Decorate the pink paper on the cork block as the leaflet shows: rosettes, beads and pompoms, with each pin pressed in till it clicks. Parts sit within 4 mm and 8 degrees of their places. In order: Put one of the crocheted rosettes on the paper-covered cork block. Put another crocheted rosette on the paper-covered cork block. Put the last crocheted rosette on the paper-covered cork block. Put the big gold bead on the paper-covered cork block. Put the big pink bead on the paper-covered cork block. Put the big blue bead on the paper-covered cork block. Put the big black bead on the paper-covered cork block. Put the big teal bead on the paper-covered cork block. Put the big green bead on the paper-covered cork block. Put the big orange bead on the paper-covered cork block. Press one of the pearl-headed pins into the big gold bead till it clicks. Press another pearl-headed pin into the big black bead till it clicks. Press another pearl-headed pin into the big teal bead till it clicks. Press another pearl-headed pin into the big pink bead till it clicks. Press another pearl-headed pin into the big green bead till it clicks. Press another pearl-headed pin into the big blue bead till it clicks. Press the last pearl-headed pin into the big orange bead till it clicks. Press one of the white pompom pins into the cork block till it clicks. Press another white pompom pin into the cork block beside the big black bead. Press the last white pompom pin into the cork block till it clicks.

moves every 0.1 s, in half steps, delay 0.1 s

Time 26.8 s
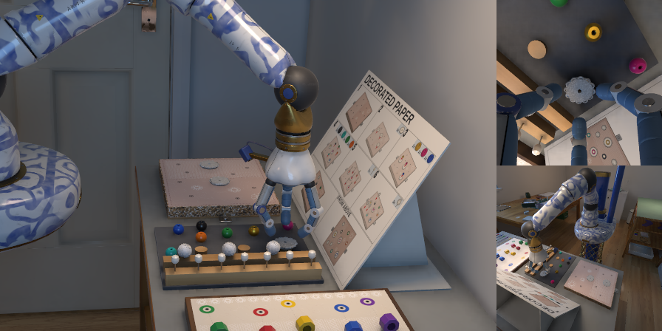C523 R530664576500600500587500549045t500469647i526515647m473516647e464559601

R501530502
R500526500
R500518500
R500510500
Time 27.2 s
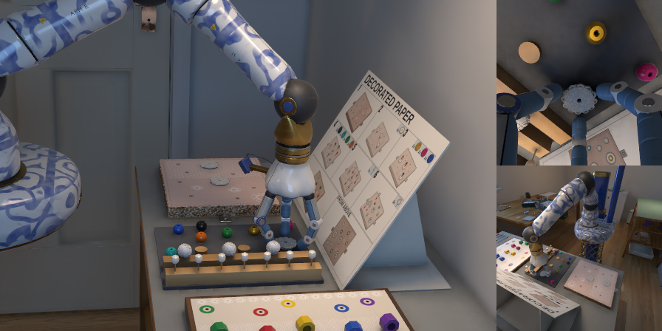C523 R530669576500600500587500549045t500469647i526515647m473516647e466562601

hold
hold
Rt500503500i497498500m502498500
Rt500505500i495497500m504497500
Rt500505500m504497500
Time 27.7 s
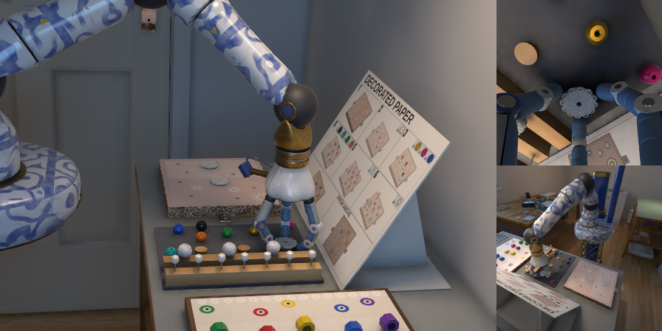C523 R530671576500600500587500549045t500470647i526515647m473515647e467563601

Rt500502499i498499499m502499499
Rt500503498i495497498m504498498
Rt500503499
Rt500504499m504498499
